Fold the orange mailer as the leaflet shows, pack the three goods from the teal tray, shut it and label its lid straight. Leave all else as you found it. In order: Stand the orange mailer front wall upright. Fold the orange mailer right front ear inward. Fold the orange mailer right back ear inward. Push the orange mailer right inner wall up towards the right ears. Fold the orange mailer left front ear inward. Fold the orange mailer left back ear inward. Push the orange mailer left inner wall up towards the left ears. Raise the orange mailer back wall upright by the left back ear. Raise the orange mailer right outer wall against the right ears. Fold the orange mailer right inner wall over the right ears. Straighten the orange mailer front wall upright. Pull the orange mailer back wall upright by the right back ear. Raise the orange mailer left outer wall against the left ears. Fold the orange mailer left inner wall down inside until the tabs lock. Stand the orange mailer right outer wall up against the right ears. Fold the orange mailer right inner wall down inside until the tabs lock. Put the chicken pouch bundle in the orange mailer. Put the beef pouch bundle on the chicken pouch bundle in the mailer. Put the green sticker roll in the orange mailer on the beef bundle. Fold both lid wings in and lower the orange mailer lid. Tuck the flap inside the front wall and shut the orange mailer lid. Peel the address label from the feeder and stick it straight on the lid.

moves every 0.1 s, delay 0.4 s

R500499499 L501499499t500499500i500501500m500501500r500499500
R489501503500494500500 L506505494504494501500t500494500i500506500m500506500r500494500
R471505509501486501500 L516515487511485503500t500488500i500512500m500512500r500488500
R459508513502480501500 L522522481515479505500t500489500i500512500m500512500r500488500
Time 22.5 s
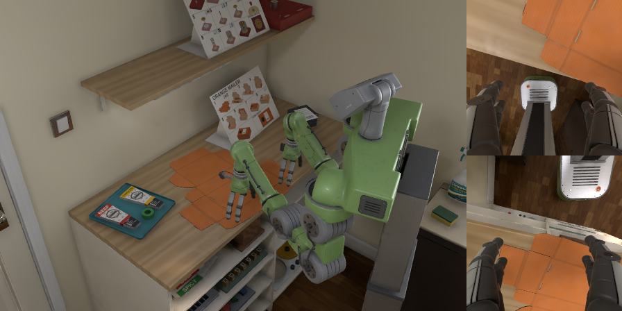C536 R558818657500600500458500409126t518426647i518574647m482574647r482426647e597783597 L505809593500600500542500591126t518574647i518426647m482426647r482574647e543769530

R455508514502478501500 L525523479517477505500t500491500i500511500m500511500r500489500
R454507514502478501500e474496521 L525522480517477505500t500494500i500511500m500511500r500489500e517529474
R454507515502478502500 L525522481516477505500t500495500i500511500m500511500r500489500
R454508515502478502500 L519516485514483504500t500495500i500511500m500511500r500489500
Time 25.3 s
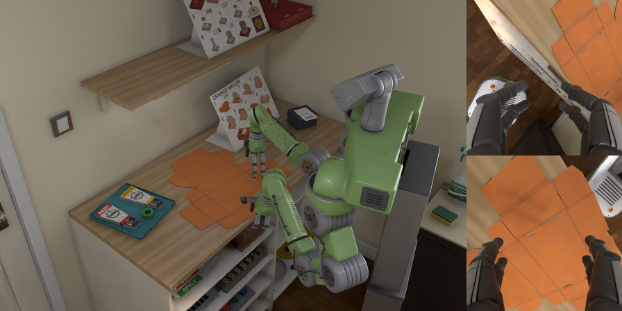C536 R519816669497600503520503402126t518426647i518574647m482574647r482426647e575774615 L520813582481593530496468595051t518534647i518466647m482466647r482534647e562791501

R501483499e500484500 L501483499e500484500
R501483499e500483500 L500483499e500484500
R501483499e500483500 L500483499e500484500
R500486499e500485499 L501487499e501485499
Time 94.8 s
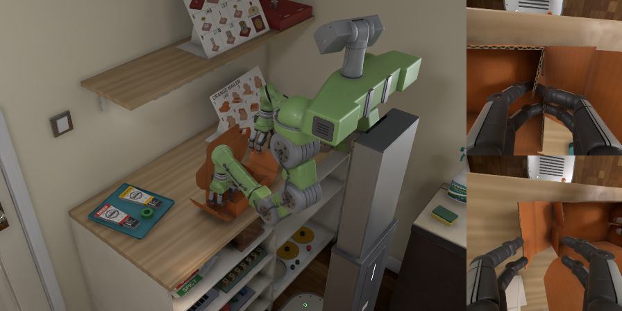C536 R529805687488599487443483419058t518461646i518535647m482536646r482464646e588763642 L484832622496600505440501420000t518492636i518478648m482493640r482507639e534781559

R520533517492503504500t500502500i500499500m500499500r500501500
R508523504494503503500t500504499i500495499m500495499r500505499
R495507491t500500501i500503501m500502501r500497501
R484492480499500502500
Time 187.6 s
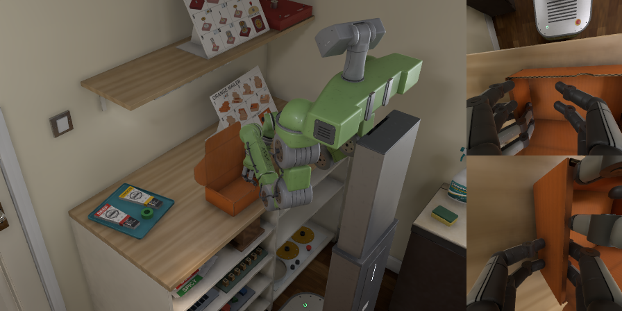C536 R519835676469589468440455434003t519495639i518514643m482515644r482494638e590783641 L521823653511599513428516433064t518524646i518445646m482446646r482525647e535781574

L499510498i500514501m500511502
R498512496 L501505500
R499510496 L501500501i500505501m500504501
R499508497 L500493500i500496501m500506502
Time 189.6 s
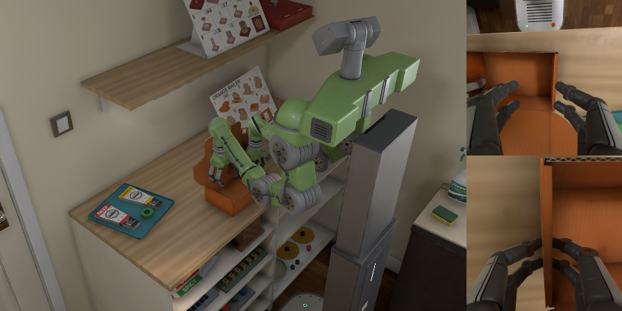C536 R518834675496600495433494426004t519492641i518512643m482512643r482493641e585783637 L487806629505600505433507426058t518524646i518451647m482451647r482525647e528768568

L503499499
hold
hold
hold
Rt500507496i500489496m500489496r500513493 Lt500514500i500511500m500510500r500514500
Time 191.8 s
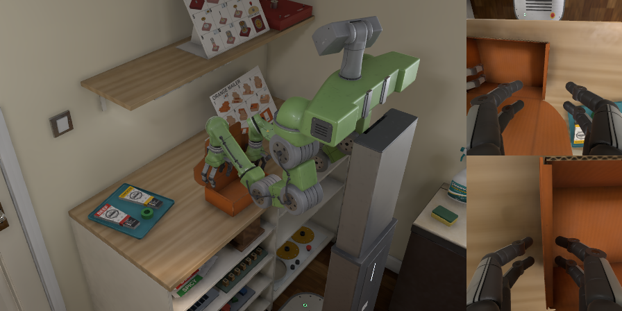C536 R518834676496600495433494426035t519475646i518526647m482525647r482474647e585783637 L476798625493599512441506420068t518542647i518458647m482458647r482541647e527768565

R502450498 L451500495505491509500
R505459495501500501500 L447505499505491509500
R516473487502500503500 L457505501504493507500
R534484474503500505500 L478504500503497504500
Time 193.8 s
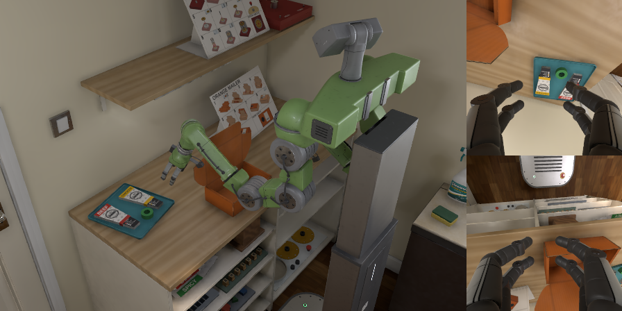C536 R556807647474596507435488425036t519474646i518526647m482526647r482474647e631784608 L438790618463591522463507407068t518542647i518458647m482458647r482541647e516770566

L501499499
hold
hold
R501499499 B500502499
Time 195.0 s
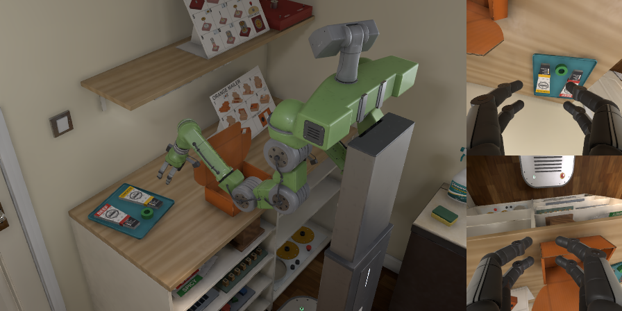C536 R551806640474596508431487429036t519474646i518526647m482526647r482474647e622784598 L431789617464590523458507409068t518542647i518458647m482458647r482541647e506770560

B504523488
B502509495
hold
hold
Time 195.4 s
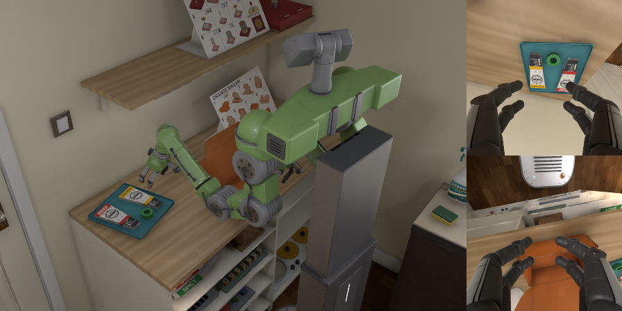C536 R538806627475596511426488433036t519474646i518526647m482526647r482474647e608784581 L417790613467591526452508413068t518542647i518458647m482458647r482541647e490770553

hold
hold
hold
hold
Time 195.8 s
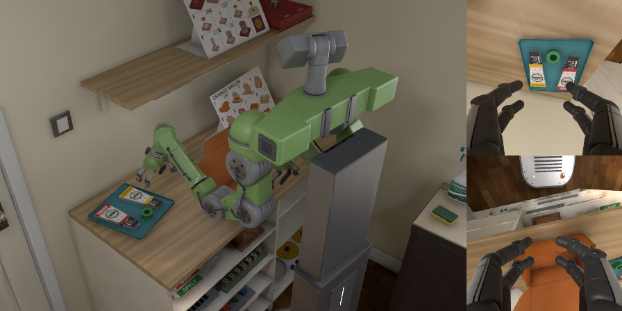C536 R538806628475596510426488434036t519474646i518526647m482526647r482474647e607784579 L417790614466591526451507413068t518542647i518458647m482458647r482541647e488770552

hold
hold
hold
hold
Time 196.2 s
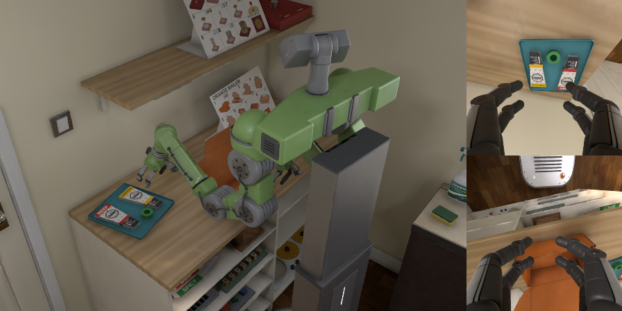C536 R538806627475596510426488434036t519474646i518526647m482526647r482474647e607784580 L417790614467591526451507413068t518542647i518458647m482458647r482541647e488770552

R501502499 L501502499
R500509499e500509500 L500509499e500509500
R500517499e500517500 L500517499e500517500
R500525499e501523499 L500524499e500523500
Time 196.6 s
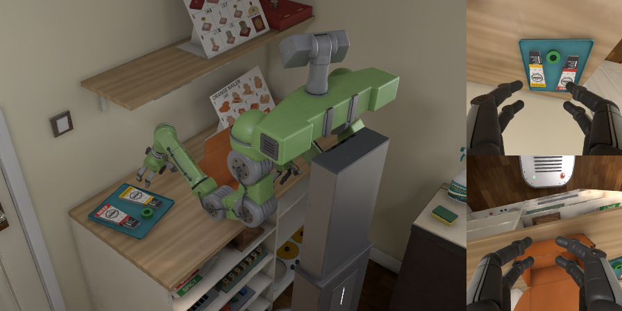C536 R538806628475596510426488434036t519474646i518526647m482526647r482474647e607784580 L417790614466590526451507413068t518542647i518458647m482458647r482541647e488770552

R501526499e501523499 L501525500e501524499
R501525499e501524499 L501525499e501525499
R501523499e500524500 L501522499e500524500
R501518499e498523501 L501518499e499522501
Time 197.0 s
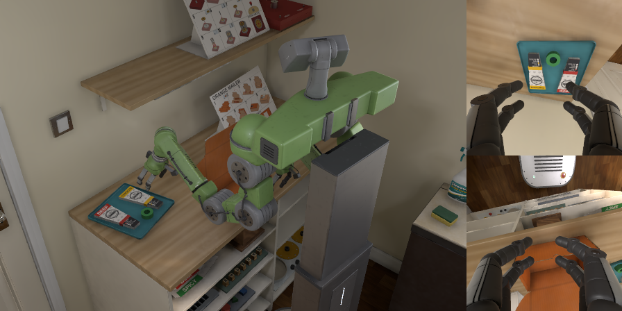C536 R538811627475596510426488434036t519474646i518526647m482526647r482474647e607787580 L417795614467591526451507413068t518542647i518458647m482458647r482541647e488774552

R501510499e497516502 L501510499e498514502
hold
hold
hold
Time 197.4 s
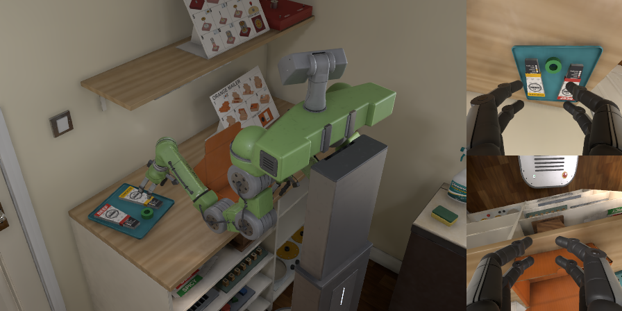C536 R538823627475596510426488434036t519474646i518526647m482526647r482474647e607800580 L417806614466591526451507413068t518542647i518458647m482458647r482541647e488786552

hold
L499501502500500499500
L494511513496499496500
L488522524493499493500
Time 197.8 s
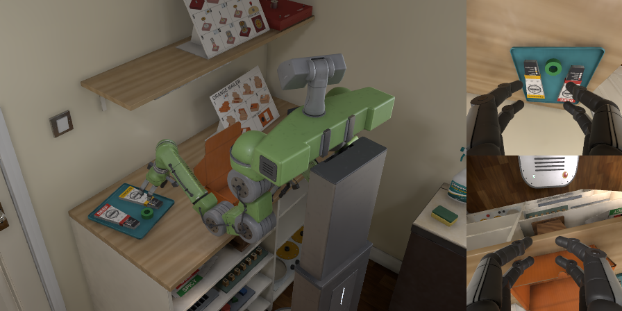C536 R538824627475596510426488434036t519474646i518526647m482526647r482474647e607801580 L417807614466591526451507413068t518542647i518458647m482458647r482541647e488788552

L486528531491499491500
L485529533491499490500
L485528532491498490500
L487526529492499491500
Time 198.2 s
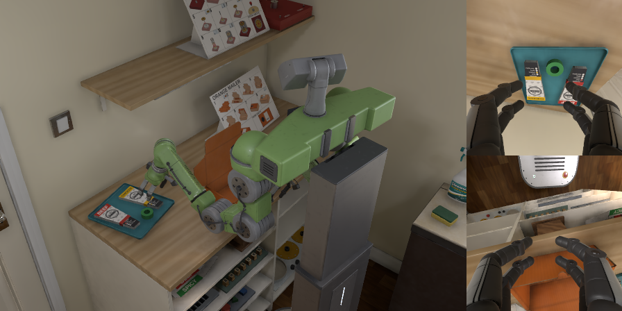C536 R538823627475596510426488434036t519474646i518526647m482526647r482474647e607801580 L415812619471593521452505412068t518542647i518458647m482458647r482541647e483785558

L492515518496499495500
L498505506
hold
hold
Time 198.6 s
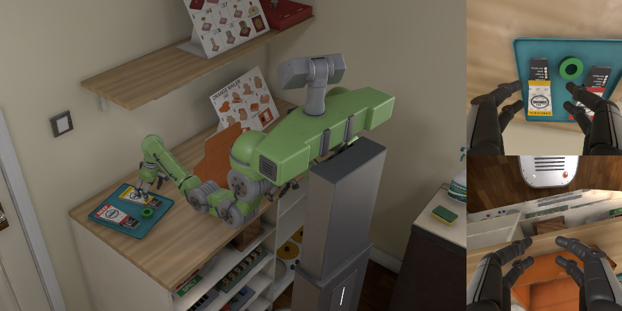C536 R538824628475596510426488434036t519474646i518526647m482526647r482474647e607801580 L408824632486599508455500411068t518542647i518458647m482458647r482541647e471775572

L501499500500500500500
L500500500
L495504503
L487512508500501500500
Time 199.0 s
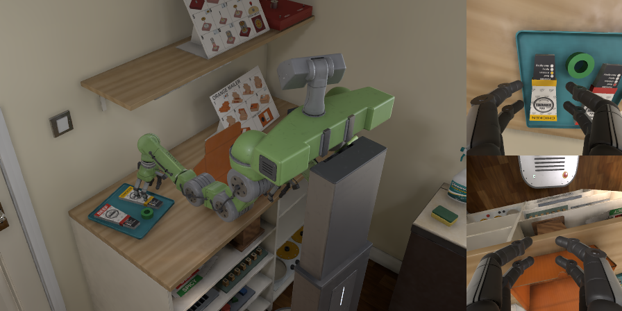C536 R538824627475596510426488434036t519474646i518526647m482526647r482474647e607801580 L408825633487599507455500411068t518542647i518458647m482458647r482541647e469774574

L485520509
L489525506
L495524502
L499517500
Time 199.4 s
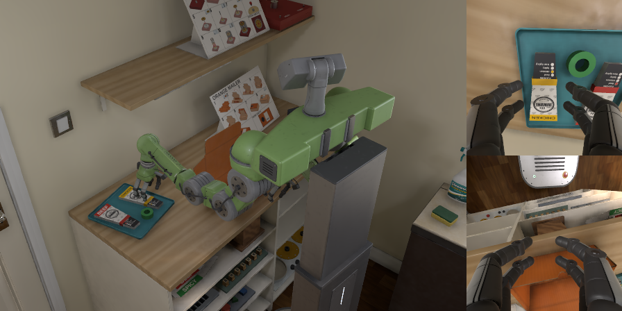C536 R538824627475596510426488434036t519474646i518526647m482526647r482474647e607801580 L405828635487599506455500411068t518542647i518458647m482458647r482541647e467772576

L501509499
hold
hold
Li500497500
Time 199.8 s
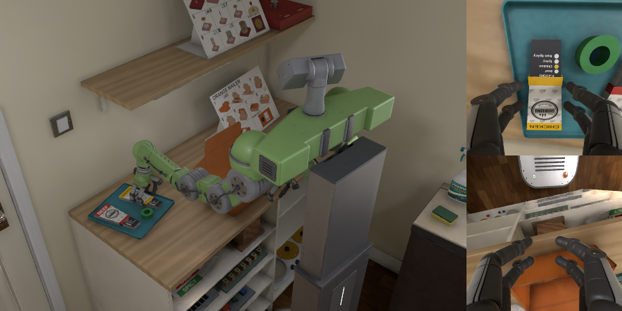C536 R538824627475596510426488434036t519474646i518526647m482526647r482474647e607801580 L402837637487599506454500411066t518542647i518459647m482458647r482541647e464771578

hold
Lt500495500i500505500m500505500r500495500
hold
Lt500495500m500505500r500495500
Lt500495500i500505500m500505500r500495500
Lt500495500m500505500r500499500
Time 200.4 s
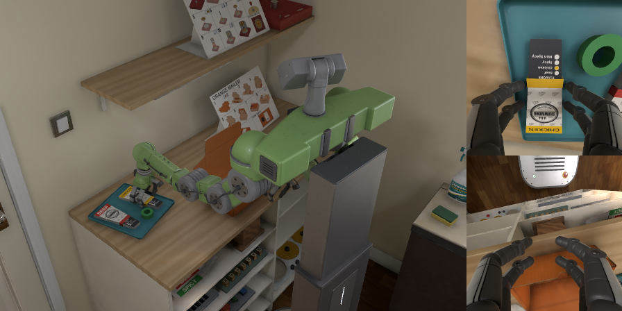C536 R538824627475596510426488434036t519474646i518526647m482526647r482474647e607801580 L402837637487599507454501411065t518542647i518460646m482458647r482541647e464771578

Lt500495500i500505500m500499500
Lt500495500i500505501m500499500
Lt500495500
Lt500495500i500505500
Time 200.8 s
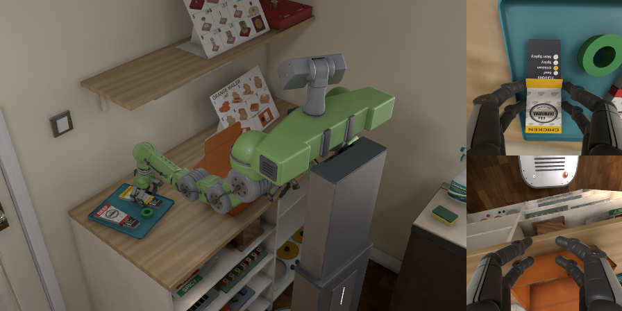C536 R538824627475596510426488434036t519474646i518526647m482526647r482474647e607801580 L402837637487599507454500411057t518536647i518464646m482463647r482537647e464771578

R500500500 L501502499t500497499i500505499m500506499r500494499
Lt500492498i500513497m500514498r500486498
Lt500486496i500521495m500521496r500479496
L502497498i500521495m500520496r500480496
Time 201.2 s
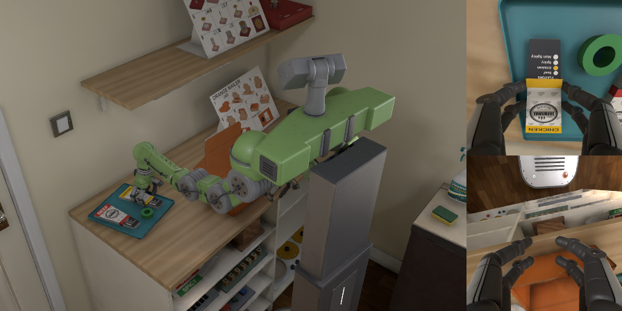C536 R538824627475596510426488434036t519474646i518526647m482526647r482474647e607801580 L402837637487599507454500411050t518532647i518466647m482462647r482537647e464771578

L503490498
L504479497
L505470497t500488497
L505472497i500516496
L503484498
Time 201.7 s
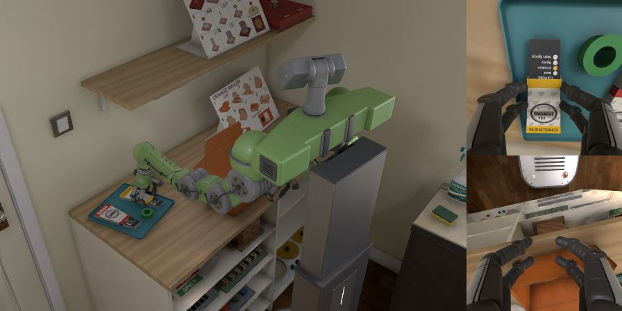C536 R538824628475596510426488434036t519474646i518526647m482526647r482474647e607801580 L402837637487599507454500411044t518530646i518470646m482466646r482534646e464772578

hold
hold
hold
L501499499
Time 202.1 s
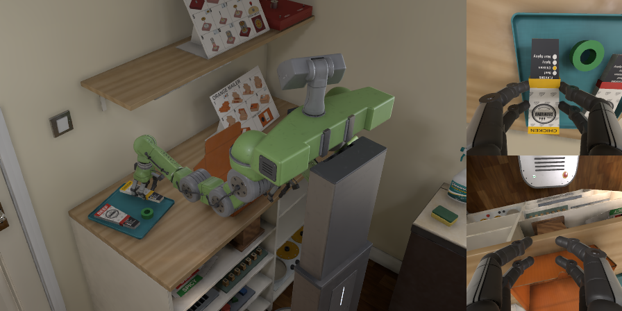C536 R538824627475596510426488434036t519474646i518526647m482526647r482474647e607801580 L404827636487599507454500411040t518528646i518472646m482469646r482532646e466771577

L501499499
hold
hold
hold
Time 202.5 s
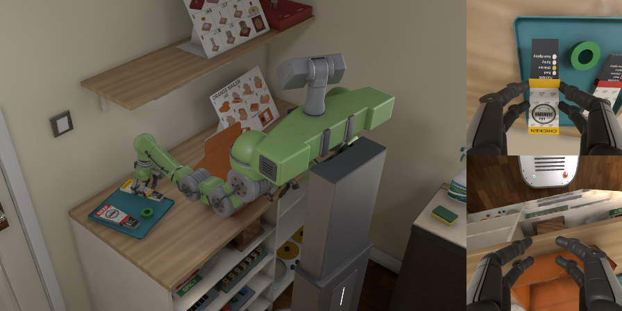C536 R538824628475596510426488434036t519474646i518526647m482526647r482474647e607801580 L403827636487599507454500411039t518528646i518472646m482469646r482531646e466771577

L516477490503489498500
L532456481506478495500
L541453475507472494500
L541466473506471494500
L539486468502471497500
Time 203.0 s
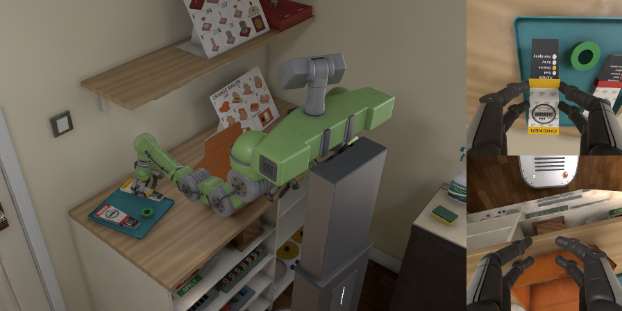C536 R538824628475596510426488434036t519474646i518526647m482526647r482474647e607801580 L404826636487599507456500410039t518527646i518472646m482469646r482531646e467772575

L537503464498471499500
L534517458494471501500
Re500501500 L532521456491472502500e532513473
Re500502500 L534516465492477502500e530504476
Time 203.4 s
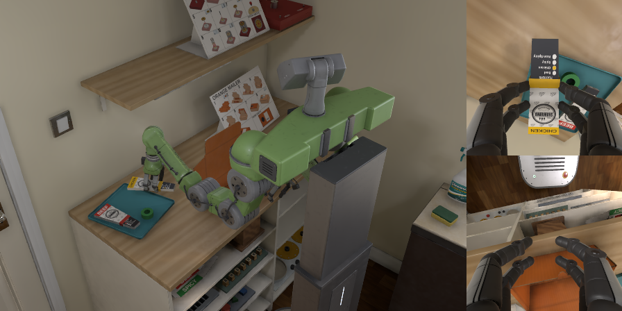C536 R538824627475596510426488434036t519474646i518526647m482526647r482474647e607801580 L420810626490599512494512401039t518527646i518472646m482469646r482531646e478778566

Re499502500 L536507477495482501500e526496480
L539501488498487500500
L541500495499490499500
L544499503499491499500
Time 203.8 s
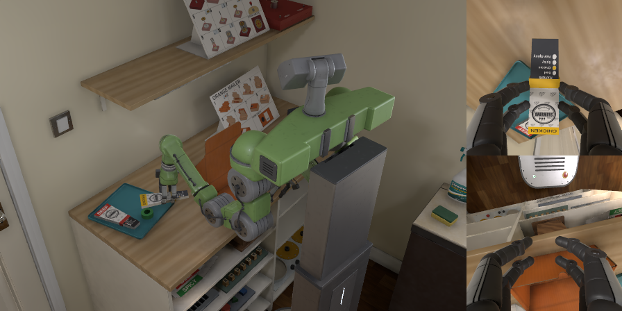C536 R538824628475596510426488434036t519474646i518526647m482526647r482474647e607802580 L434816609485599499533504406039t518527646i518472646m482469646r482531646e492784555

L545498510499491499500
L547497517499491499500
L550497524500491498500
L552496532500491498500
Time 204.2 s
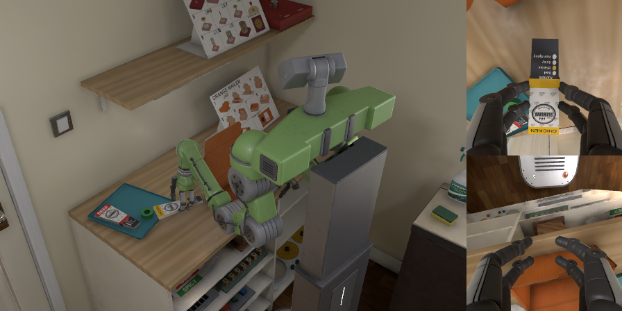C536 R538824627475596510426488434036t519474646i518526647m482526647r482474647e606802580 L448817605485599495548503412039t518527646i518472646m482469646r482531646e499784550

L553494540500491499500
L555493550500491499500
Re500501500 L557492558500492499500e511480548
L556490563501492499500e513482556
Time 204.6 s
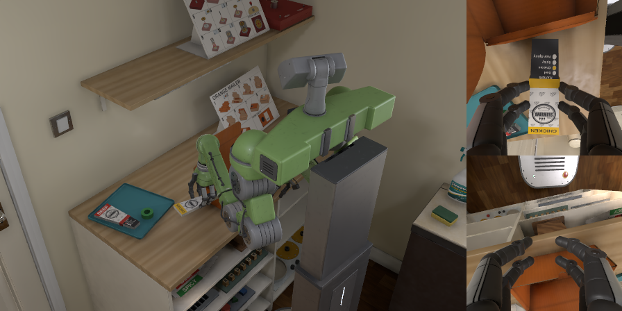C536 R538824627475596510426488434036t519474646i518526647m482526647r482474647e606802580 L470816613487599492560501420039t518527646i518472646m482469646r482531646e505780552

Re501498499 L554489566501493499500e516484561
L540494550502495499500e513492547
L519503524
L503518503502499499500
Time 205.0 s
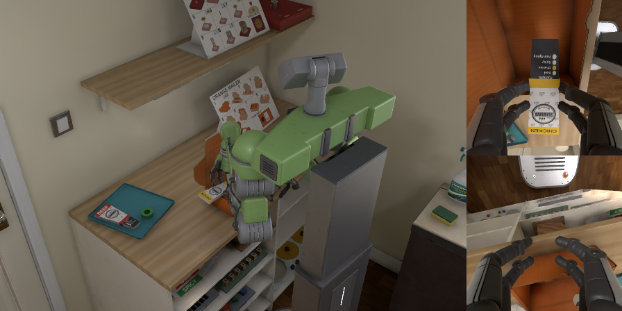C536 R538824627475596510426488434036t519474646i518526647m482526647r482474647e606802580 L492814635489599489570500428039t518527646i518472646m482469646r482531646e509772572

L499527497
L499535497
L499536499
L500534500
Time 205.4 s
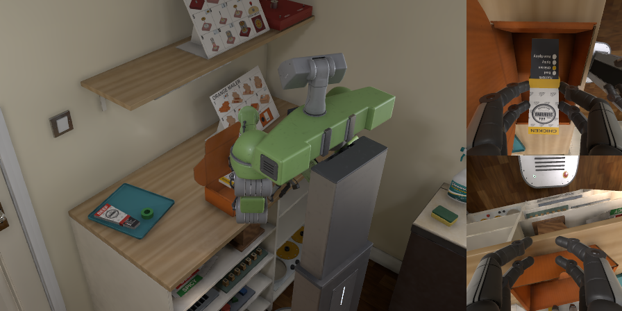C536 R538824628475596510426487434036t519474646i518526647m482526647r482474647e607802580 L506814653490599488574500433039t518527646i518472646m482469646r482531646e512772584

L500530500
L500522499
L500514498
L500507498
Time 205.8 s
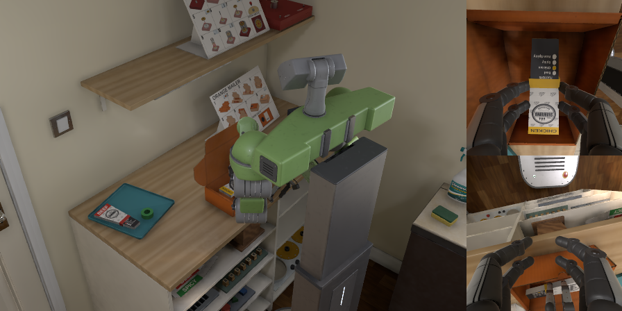C536 R538824628475596510426488434036t519474646i518526647m482526647r482474647e606802580 L505828652491599489574500433039t518527646i518472646m482469646r482531646e512782583

L500502499
hold
L500499499
hold
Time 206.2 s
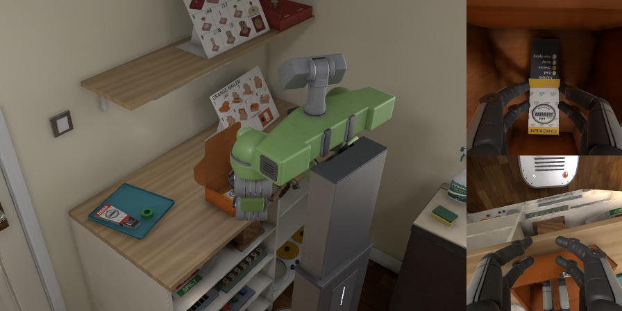C536 R538824628475596510426488434036t519474646i518526647m482526647r482474647e606802580 L505837652491599489574500433039t518527646i518472646m482469646r482531646e512785582

hold
hold
L499499498
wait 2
Lt500491498m500514497
Lt500496499i500507499m500507499r500493499
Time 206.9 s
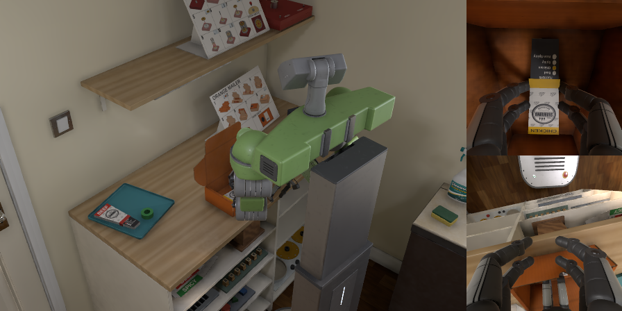C536 R538824628475596510426488434036t519474646i518526647m482526647r482474647e606802580 L505837652491599489574500433039t518527646i518472646m482469646r482531646e512786582

Lt500501500i500500501m500500501r500500501
Li500499500m500499500r500501500
Lt500501500i500499500m500499500r500501500
Lt500501500i500499499m500498499r500501499
Lt500503500i500498500m500498500r500502500
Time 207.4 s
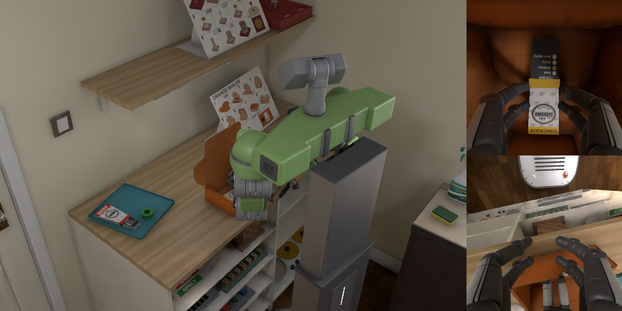C536 R538824628475596510426488434036t519474646i518526647m482526647r482474647e606802580 L505837652491599489574500433040t518528646i518472646m482468646r482532646e512786582

Lt500511500i500490500m500491500r500509500
Lt500515500i500485500m500488500r500513500
Lt500511500i500488500m500491500r500509500
Li500494500m500496500r500503500
hold
